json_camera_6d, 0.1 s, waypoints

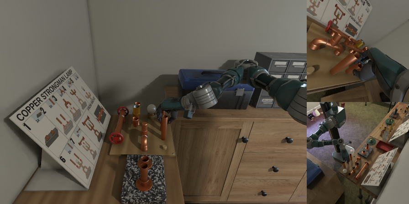R 45 79 811, -24 72 66, -84 -49 23, 15, tips 15 30 124, 22 60 125, 4 59 125, -10 40 66, -21 39 59. Base. Camera 1327, 3 -88 -46
{"arm": {"position": [0.045, 0.079, 0.811], "rotation": [-0.481, 0.503, -0.718, -0.844, -0.486, 0.226], "gripper": 0.015, "thumb": [0.015, 0.030, 0.124], "index": [0.022, 0.060, 0.125], "middle": [0.004, 0.059, 0.125], "ring": [-0.010, 0.040, 0.066], "little": [-0.021, 0.039, 0.059]}, "base": [0.000, 0.000, 0.000]}

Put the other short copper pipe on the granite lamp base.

{"arm": {"position": [0.045, 0.078, 0.810], "rotation": [-0.473, 0.509, -0.720, -0.847, -0.486, 0.213], "gripper": 0.001, "thumb": [0.017, 0.045, 0.119], "index": [0.021, 0.049, 0.121], "middle": [0.004, 0.057, 0.125], "ring": [-0.010, 0.040, 0.066], "little": [-0.021, 0.039, 0.060]}, "base": [0.000, 0.000, 0.000]}
